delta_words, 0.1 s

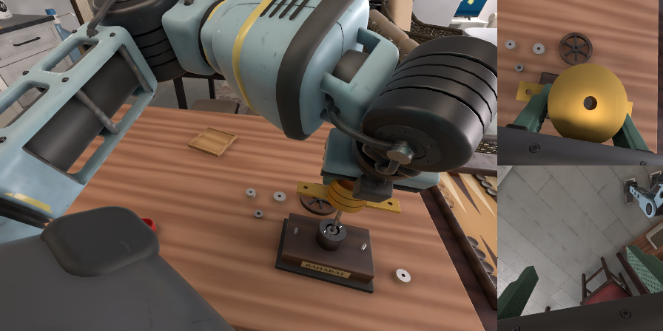R 335 237 -504, 0 100 0, -77 0 64, 110. L 160 264 255, 14 86 48, 96 -1 -27, 63. Base. Head 40 42. Camera 1289, 0 67 74, 100 0 0

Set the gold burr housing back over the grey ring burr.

R right 0 L left 1 down 2 tipaway 0 close 10 E500500
